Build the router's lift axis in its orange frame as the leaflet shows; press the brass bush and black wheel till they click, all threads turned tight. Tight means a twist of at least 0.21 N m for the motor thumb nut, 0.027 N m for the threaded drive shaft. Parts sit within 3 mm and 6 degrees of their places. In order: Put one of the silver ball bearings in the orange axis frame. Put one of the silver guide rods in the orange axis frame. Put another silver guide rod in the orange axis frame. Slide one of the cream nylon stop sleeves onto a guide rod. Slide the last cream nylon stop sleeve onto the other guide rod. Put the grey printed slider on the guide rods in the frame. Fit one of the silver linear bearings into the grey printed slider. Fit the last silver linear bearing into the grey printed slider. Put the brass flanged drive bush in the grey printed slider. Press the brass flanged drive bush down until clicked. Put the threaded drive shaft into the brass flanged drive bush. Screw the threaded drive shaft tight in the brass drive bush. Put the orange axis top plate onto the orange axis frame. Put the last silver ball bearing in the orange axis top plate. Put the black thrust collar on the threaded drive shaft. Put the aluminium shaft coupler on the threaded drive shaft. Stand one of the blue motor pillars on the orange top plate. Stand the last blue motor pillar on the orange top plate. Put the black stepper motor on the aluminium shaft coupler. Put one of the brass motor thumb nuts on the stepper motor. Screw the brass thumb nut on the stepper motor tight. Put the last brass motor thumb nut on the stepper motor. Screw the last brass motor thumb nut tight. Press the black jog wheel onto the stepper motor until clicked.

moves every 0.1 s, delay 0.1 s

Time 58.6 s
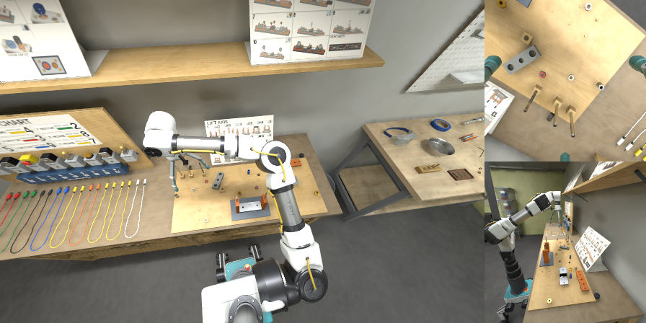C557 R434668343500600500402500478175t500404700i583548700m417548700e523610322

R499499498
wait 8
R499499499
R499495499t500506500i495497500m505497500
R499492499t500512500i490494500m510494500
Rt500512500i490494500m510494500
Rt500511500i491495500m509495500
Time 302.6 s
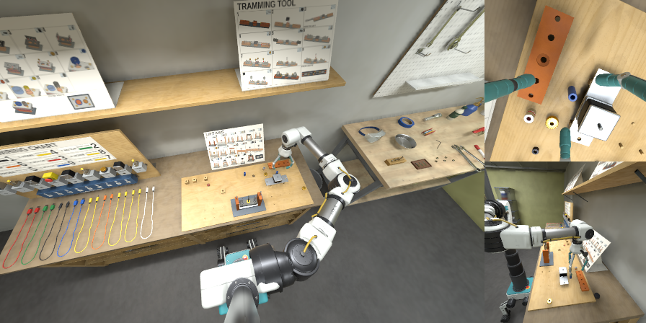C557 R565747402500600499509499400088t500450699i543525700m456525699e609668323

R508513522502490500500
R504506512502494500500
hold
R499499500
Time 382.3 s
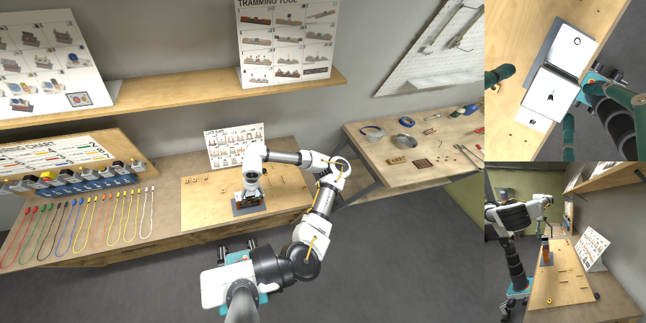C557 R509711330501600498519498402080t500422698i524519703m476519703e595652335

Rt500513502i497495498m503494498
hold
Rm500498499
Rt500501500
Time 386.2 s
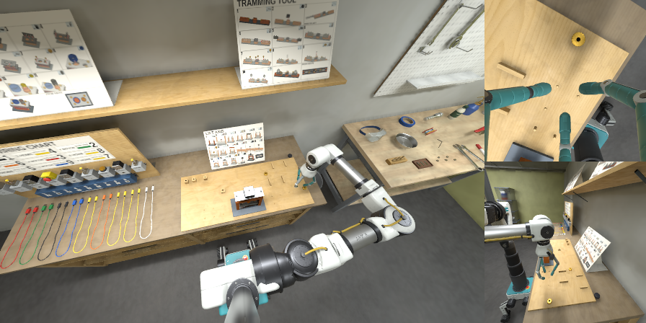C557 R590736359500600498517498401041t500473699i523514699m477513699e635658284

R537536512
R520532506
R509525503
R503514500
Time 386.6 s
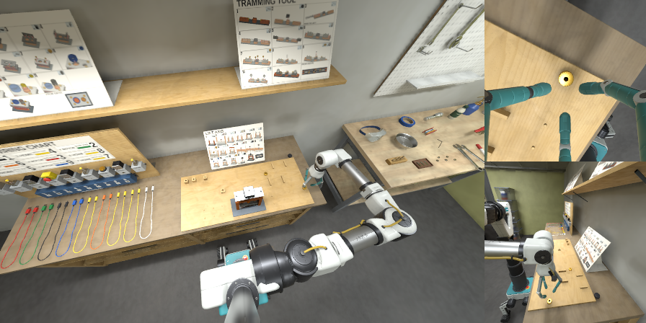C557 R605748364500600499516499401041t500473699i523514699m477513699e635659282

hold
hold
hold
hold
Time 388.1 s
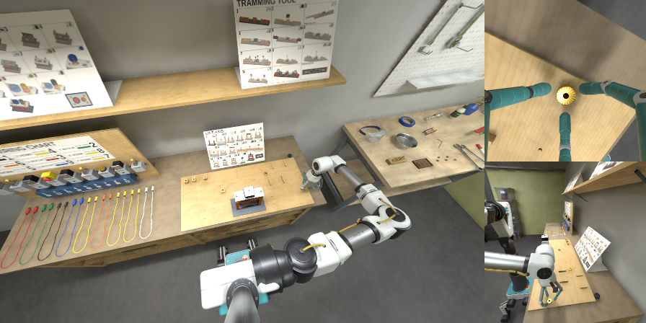C557 R606762365501600500516500401041t500473699i523514699m477513699e634661285

hold
hold
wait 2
Rt500505500i496497500m504498500
Rt500511500i491495500m509495500
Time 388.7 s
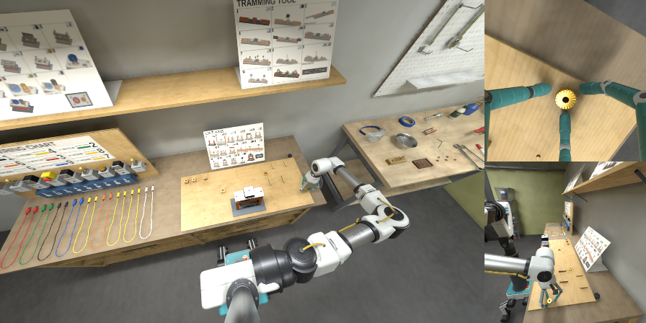C557 R606765365501600500516500401041t500473699i523514699m477513699e634662285

Rt500503499i496498499m504498499
Rt500508498i489494497m511494497
Rt500504500i501500500m502499500
R499498499t500498501i502501501m498501501
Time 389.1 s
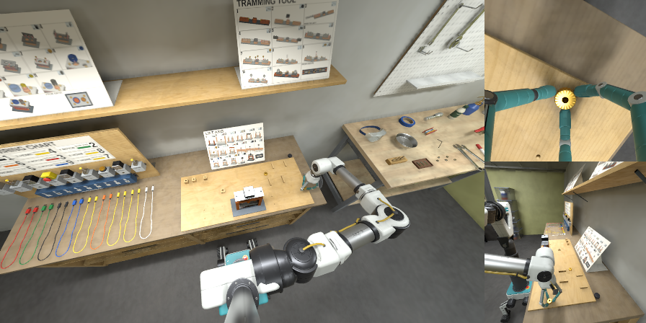C557 R606765365501600500516500401025t500480698i516510698m484509698e634662285

Rt500503499i493496498m506497498
Rt500509497i485491495m514492495
R499492499t500511496
R498481498m513493496
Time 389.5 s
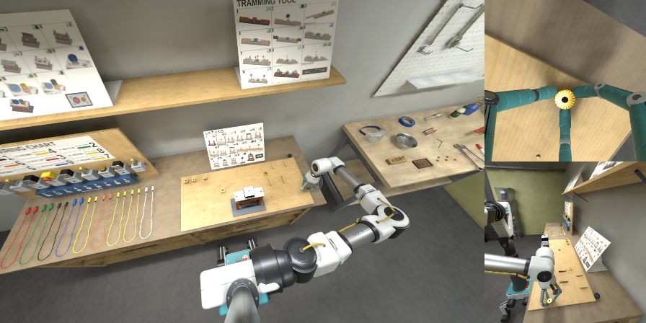C557 R606765365501600500516500401023t500481699i515509699m485508698e634662285

R492470497500494500500t500510497i486492495m514493495
R484462494500484500500m514492495
R474461491500472500500t500510497i485491495m515491495
R466465488499462500500
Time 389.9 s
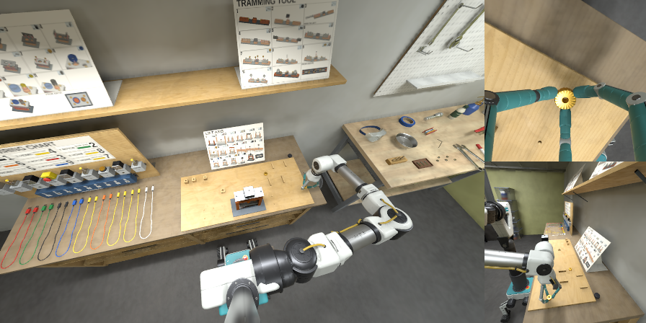C557 R604757364501600500522500402022t500482698i515509698m485509698e635661284

R460470487499456500500t500511497
R457473486499453500500i484491494m516491494
R455474486500452500500i484490494
R455474485500452501500t500512496i483489493m518490493
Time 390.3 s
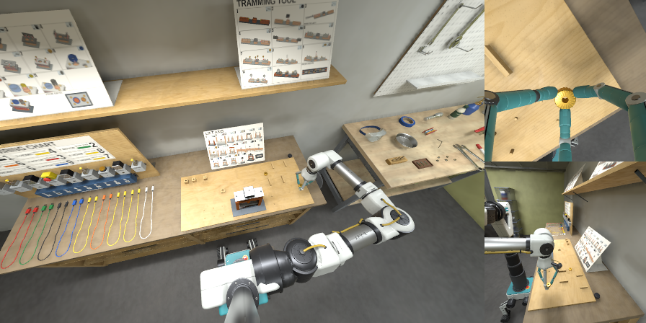C557 R592746361501600500564500423022t500482698i515509699m485508699e635660284

R455474485500451501500t500514496i481489493m519490493
R455474485499451500500
R455474485499451500500i481489492m519489492
R455474485499452500500
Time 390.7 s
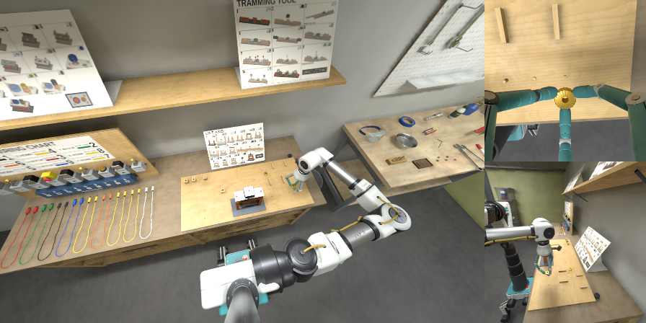C557 R577738356500600501595500470022t500483698i515509699m485509699e633660287

R455474485500452500500
R455474485500452500500e491498522
R455474485499451500500
R455474485499451500500
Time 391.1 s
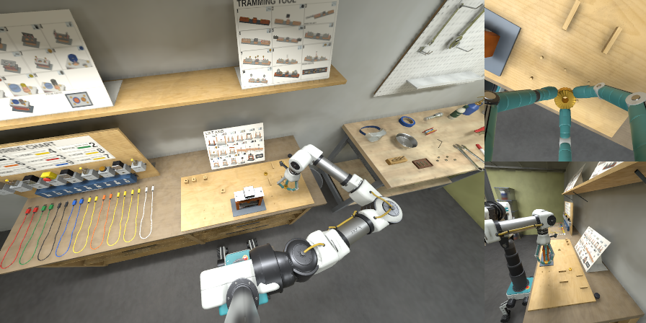C557 R562730351500600501597499526022t500483698i515509699m485508699e630661295

R455475485499451500500
R455475485500452501500
R455474485500452501500
R456474485500452500500
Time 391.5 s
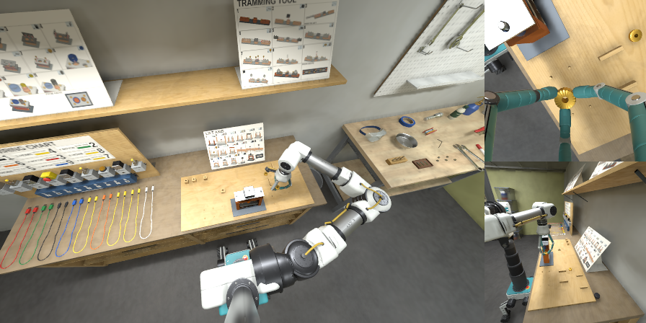C557 R547722346500600500567500574022t500483698i515509699m485508699e625660305

R458476486499455500500
R463479488499460500500e478495527
R470483490499468500500e484495520
R479487492500477500500e488495513
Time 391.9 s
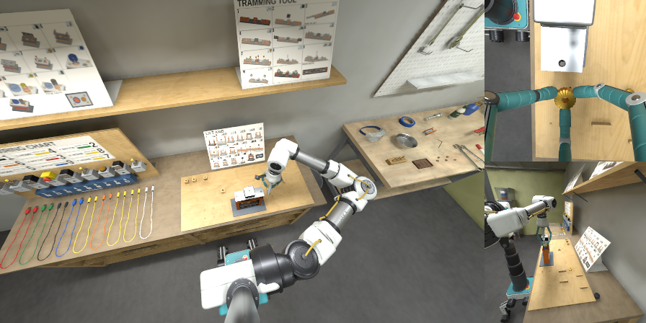C557 R534714342500600500520500598022t500483698i515509699m485508699e616660317

R486491494500486500500
hold
hold
hold
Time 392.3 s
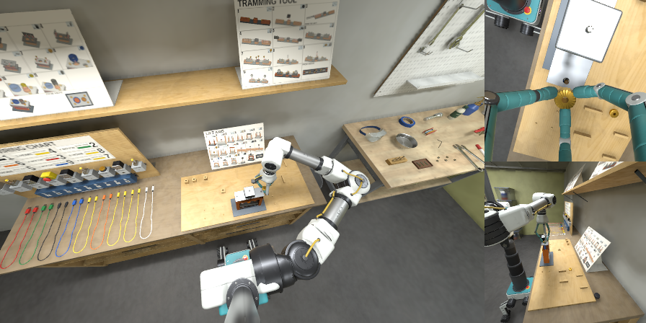C557 R528711340500600500499500600022t500483698i515509699m485508699e612658322

hold
R494500496
R490501494501500500500
R489501494
R491501495
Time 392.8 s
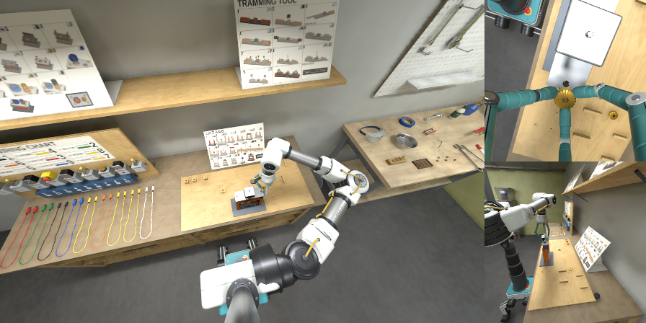C557 R527711340500600500499500600022t500483698i515509699m485508699e611658323

R494503496
R497505497
R498506498
R499506498
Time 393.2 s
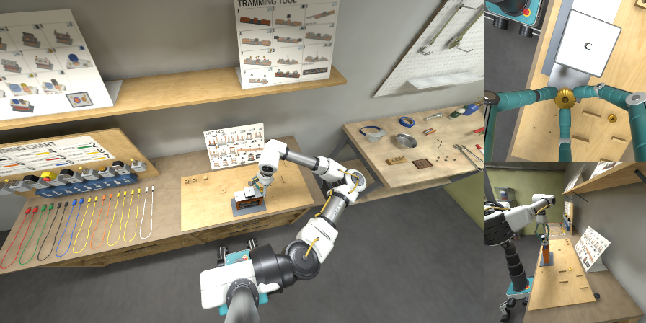C557 R525712339500600501498499600022t500483698i515509699m485508699e610659324

hold
hold
R499500499
hold
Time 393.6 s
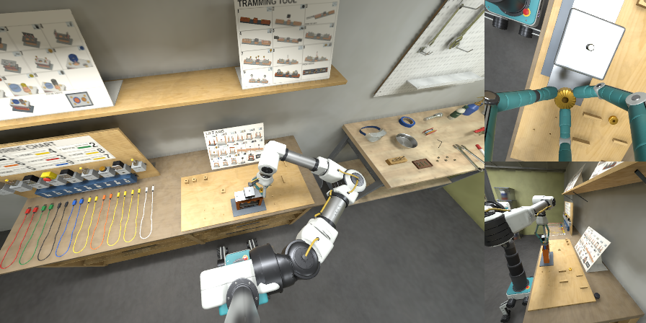C557 R525714339500600500498500600022t500483698i515509699m485508699e610660324

hold
hold
R501499499497523507500t500511497i483489493m518491493
R503499499493547514500t500510498i484490494m517492494
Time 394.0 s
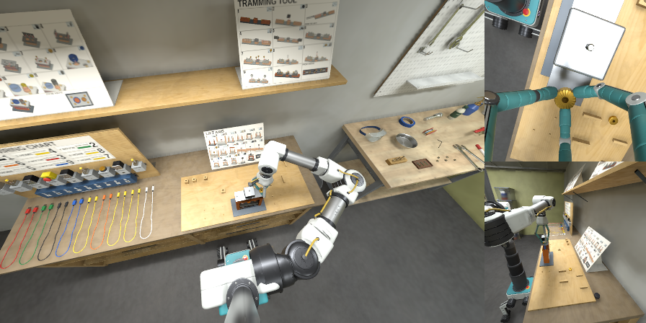C557 R525714339500600500499500600022t500483698i515509699m485508699e610660324

R505499499489565517500t500509497i485491494m516492494
R504500499486570516500t500509497m514491494e535502457
R502499499485571510500i484493494m512491495e524498468
R500499499485571503500i483495495m510491497
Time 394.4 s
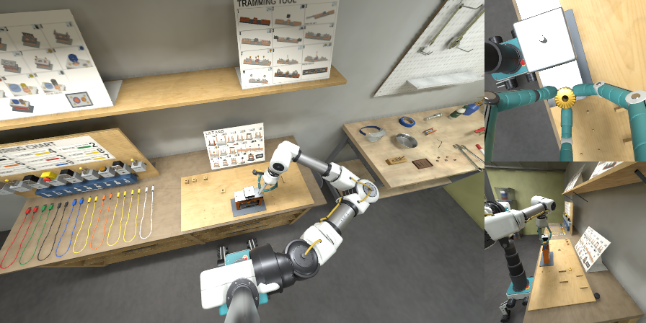C557 R525714339480598495564517575022t500482699i517507699m487509697e619661313

R498499499484570499500t500509497m509492497
R498499499483570497500i484495495
R498499499483570497500i486494495
R498499498483571497500m512493496
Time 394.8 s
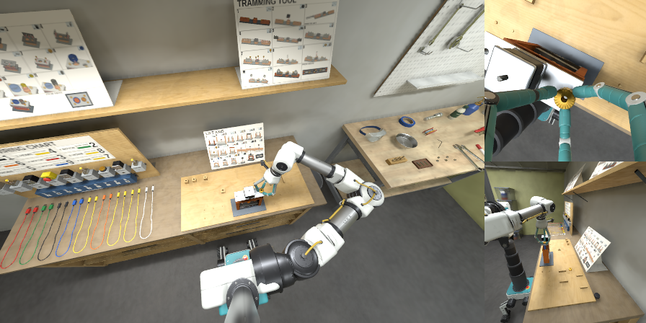C557 R525714339477597495597524502023t500481699i515508698m485508698e622661310

R498499498483571497500i488494496e503496495
R498499498483568497500
R499499499486555497500
R499499499490541498500t500507498i489495497m511492496
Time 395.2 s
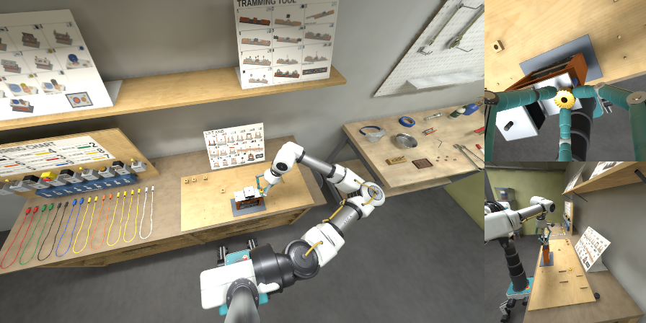C557 R525714339476597495568513428023t500482699i515508698m485509699e622660309

R499499499493530498500t500506499i490496498m510493496
R499499499494526499500t500505499i492497498m509493496
R499499499494524499500
R499500499493526499500
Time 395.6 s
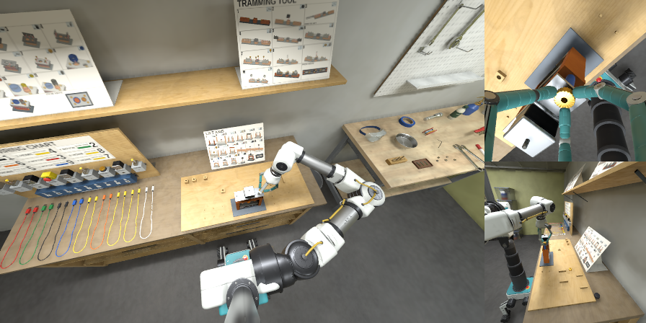C557 R525714339477597495537504407023t500481699i515509698m484509699e622660310

R499500499490538498500
R499500499488550498500e503496495
R499499499488549498500
R499499499491539498500t500506498i491495498m511492495
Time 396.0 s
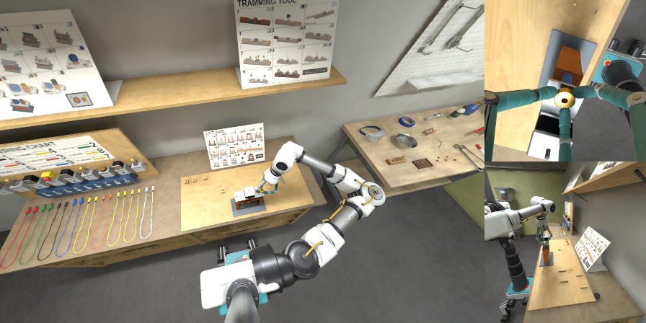C557 R525714339476597495492493401023t500482699i515509698m484509699e622659310

R499499499493529499500m513491495
R499499499494525499500t500507499i490495498
R499499499494524499500i490494497
R499499499501494500500i489494497
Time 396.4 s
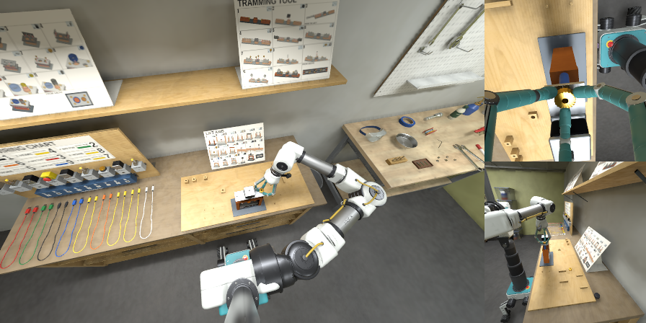C557 R525714339476597495457485411023t500482699i515509699m484509699e623658309

Rm513490494
hold
hold
Ri491493496m515492494
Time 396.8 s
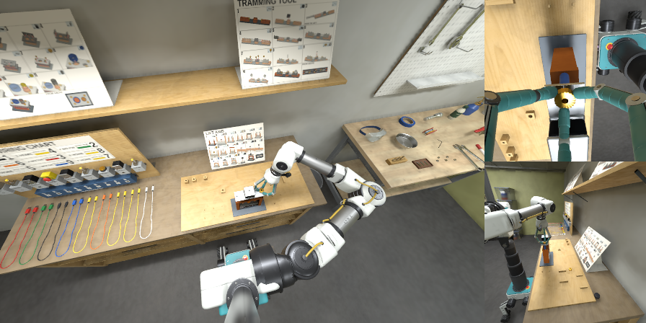C557 R525714339477597495465487407023t500482699i514510699m483508699e622659310

R499499499501499500500t500504499i495496498m509496497
R499499498502497501500t500501500i499499500m501499500
R499498498504488501500t500499500i501500500m499500500
R499496498507469502500t500498500i501501500m499500500
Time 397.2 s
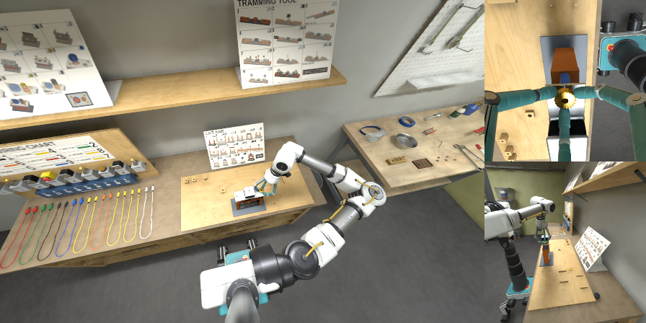C557 R525714339477597496467488406025t500482699i515510699m482509700e622659309

R498495499511451502500t500498500i502501500m499501499
R498496499515438503500t500498500i502501500m498501500
R499497499517432504500t500498500i502501500m498502500e502500496
R499498498517430504500t500498500i502501500
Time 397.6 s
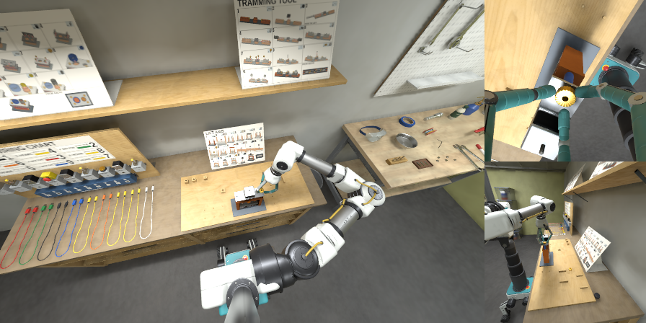C557 R525713339476597495522500402030t500479699i517512699m480509699e622659310

R499498498517429504500i502500500
R499499499517428504500t500499500i502500500m500501500
R499499499517428504500t500499500
R499499499518428504500m500501500e501501497
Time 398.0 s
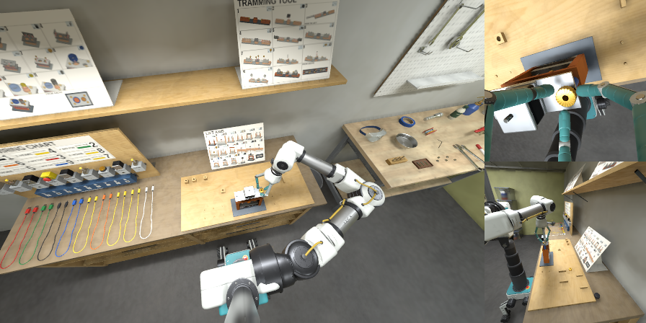C557 R525713339476597494586518452033t500477699i519512699m480511700e622660310

R499499499518428504500i501500500
R499499498518428504500
R499499498517428503500
R499499499517428503500e502500498
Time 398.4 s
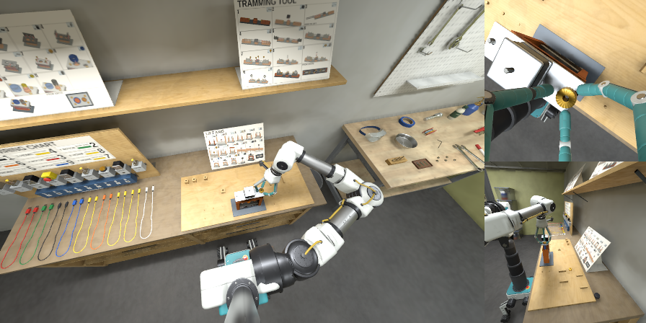C557 R525714339476597494590524535034t500476699i520512699m480512700e622661310

R499499499517428504500
R499499499517428504500
R499500498518428504500
R499502499518428504500
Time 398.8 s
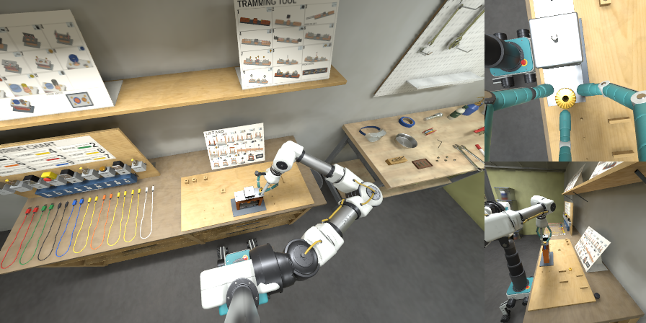C557 R525714339477597494532513594035t500476699i520512699m480512700e622662310

R499503499515437503500
R499502499510458502500
hold
hold
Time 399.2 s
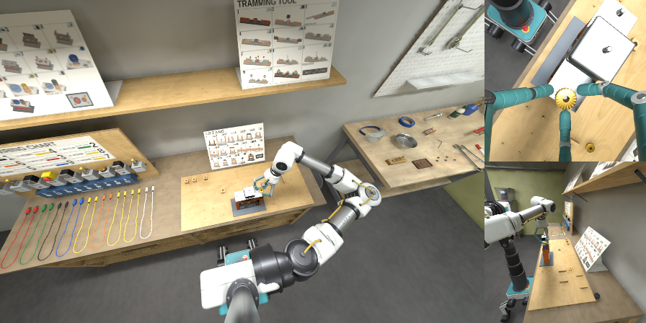C557 R525715339477597495468498595035t500476699i520512699m480512700e621663310

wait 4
R498499498
hold
hold
hold
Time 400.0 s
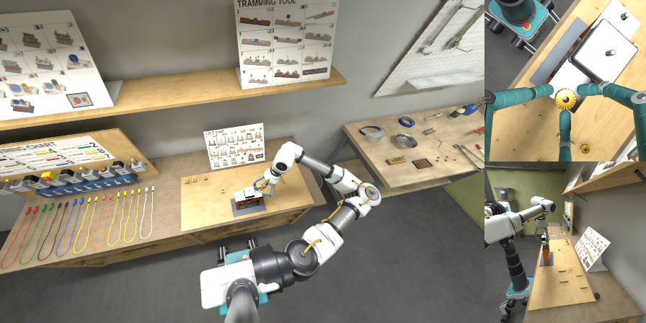C557 R525715339477597495466497594035t500476699i520512699m480512700e621663310

R499499498500502500500t500501500i500499500m502499500
R499499498498507500500t500504500i497498500m505497500
R499499499494525499500t500504500
R499499499489544498500t500504500i497498500m501500500e504495495
R499499498486560497500t500504500i497498500
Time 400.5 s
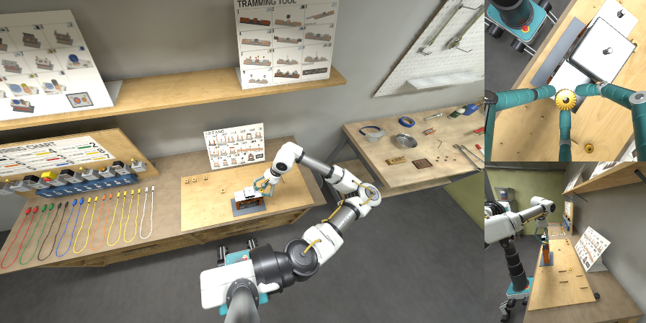C557 R525715339477597495475499597028t500480699i518510699m482510700e622663310

R499499498484567496500t500504500i497498500
R499499498483570496500t500499500i500501500
R499499499483572496500t500503499i494499499m507495498
R499499499483572496500t500507497i489495496m512493496
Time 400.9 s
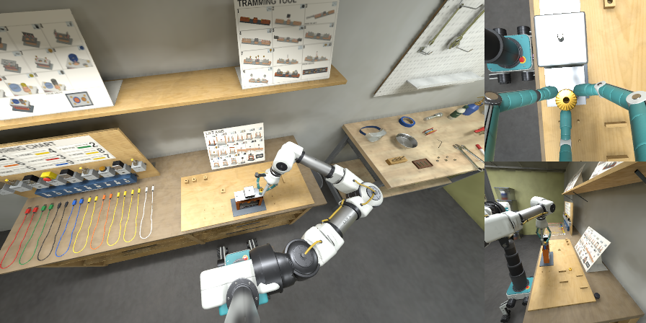C557 R525714339477597495545516588026t500482700i518509700m482511700e622662310

R499499499483572496500t500512496i486492495m515491495e504496495
R499499499483572497500i486493495m512491495
R499499499483572497500
R499498498483572496500i486495496
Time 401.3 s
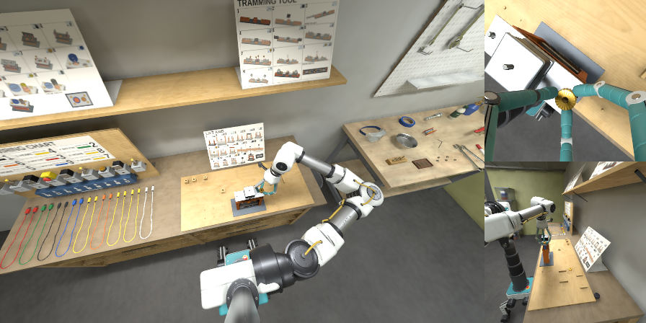C557 R525715339476597495595524521023t500483699i517508699m486511699e622661310

R499499498482572496500m511490496
R499499498482572496500t500507498i490498498m507493497
R499499498482573497500e503496495
R499499498482573497500t500508497i489497497m508493496
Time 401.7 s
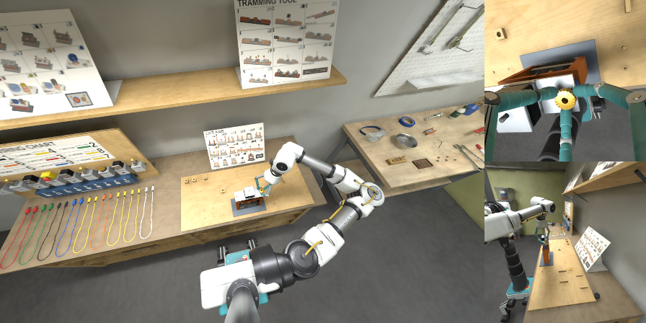C557 R525715339476597495578516440023t500483699i517508699m485510699e622660309

R499499498482572496500t500510497i487495496m510493496
R499500498482572496500t500511497i486495496m512492495
R499500498482572496500
R499499498482572496500t500510497e503497496
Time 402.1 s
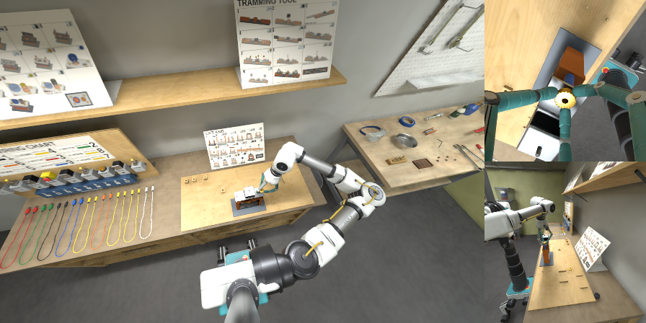C557 R525714339476597495507497400023t500483699i516508699m484509699e622659309

R499499497483572497500m513492495
R498499498483572497500
R498499497483572497500
R498499498482572497500
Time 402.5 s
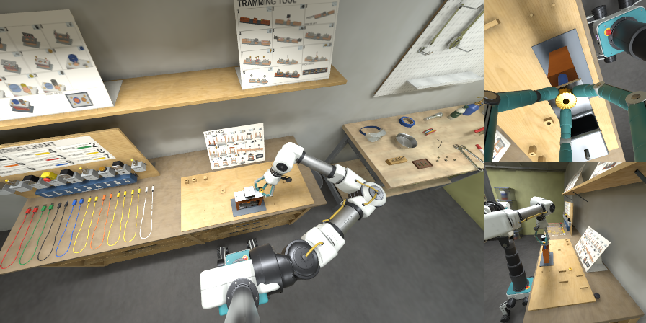C557 R525715339476597496431480431023t500484698i516508699m484510700e623659309

R498499498483568497500e502497497
R498499498487549498500
R497499498493527499500t500508498i485494495m512489495
hold
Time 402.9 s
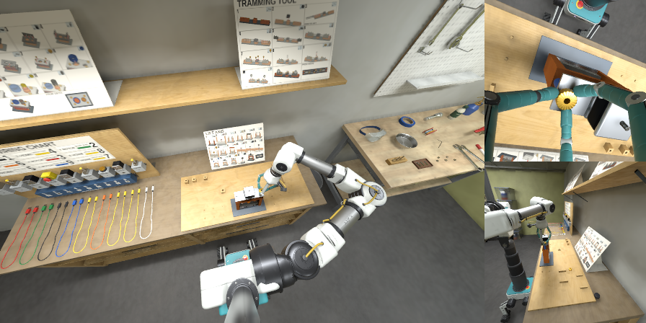C557 R525715339477597496403477502023t500484698i516509699m485510699e622658309

hold
hold
hold
R498499498501497500500t500505499i493497498m506496498
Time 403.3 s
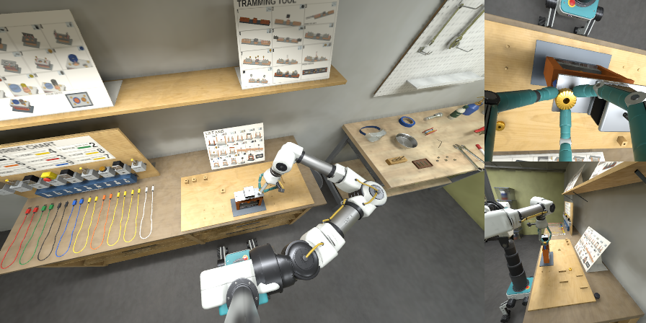C557 R525715339477597495403477512023t500483698i516508699m485509699e622658309

R498498498502491501500t500501500i501500500m501500500
R498496498506474502500t500499500m499500500
R498495499510456503500t500499500i501501500m499501500
R498496499514441503500t500498500i502501500m499501500
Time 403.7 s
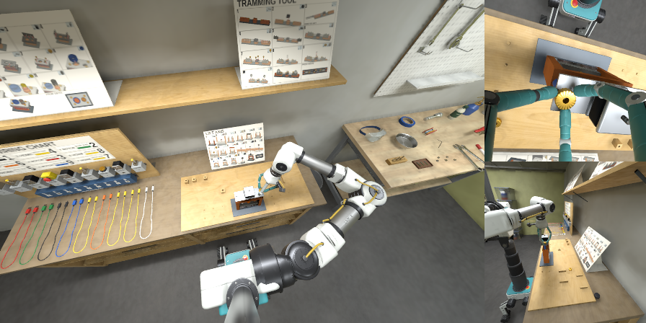C557 R525715339477597495403477501026t500481699i517509700m483510700e622658309

R498497499517433503500t500498500i503502500m499502500
R499498499518429504500e503500495
R499499498518428504500
R500499499518428504500
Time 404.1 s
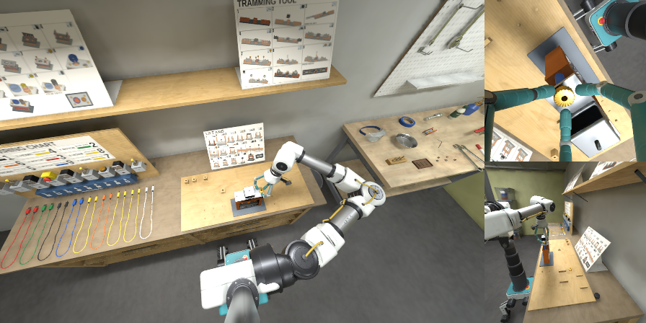C557 R524714339476597495429479433031t500478699i520511700m481512700e622659309

R499499499517428503500t500499500i501501500m499500500
R499499499518428503500
R499498499518428503500t500499501m499500500
R499499498518428504500t500499501e503500495
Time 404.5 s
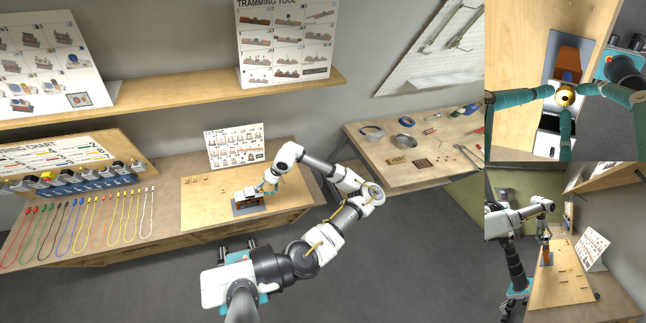C557 R525714339476597495504496400033t500478699i521511700m480512700e622659310

R499499498517428504500
R499499499517428504500t500499500
R499499499518428504500
R499499499518428504500
